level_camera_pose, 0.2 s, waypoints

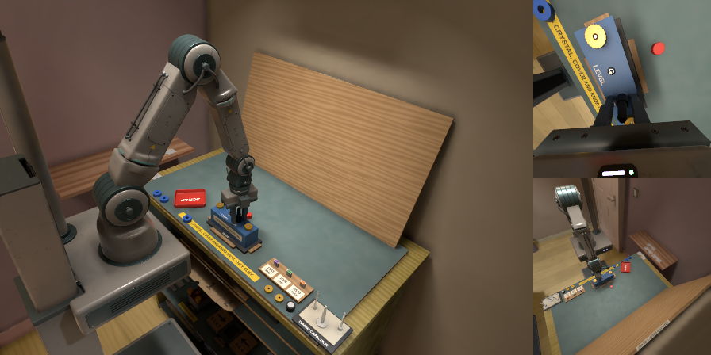R -41 788 918, 0 100 0, 87 0 50, 29. Base. Camera 1700, 4 56 83, 100 -7 0
R490697479500600500587500550029 B500500500

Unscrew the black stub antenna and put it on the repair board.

R490697479500600500600500500029
